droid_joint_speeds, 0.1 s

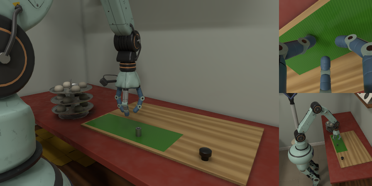R joints -16 31 112 -2 33 -15, 435 130 101, -1 0 -100, 84 54 -1, 36, tips 0 -26 147, 22 13 147, -23 13 146. Torso joints 312. Base. Camera -78 -383 362, 72 64 -26, 66 -75 -1

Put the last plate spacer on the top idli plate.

[0.31, 0.04, 0.11, 0.02, -0.15, -0.22, 0.74, 0.000, 0.000, 0.000, 0.000, 0.000, 0.000, 0.000, 0.000, 0.000, 0.000, 0.000, 0.000, 0.00]
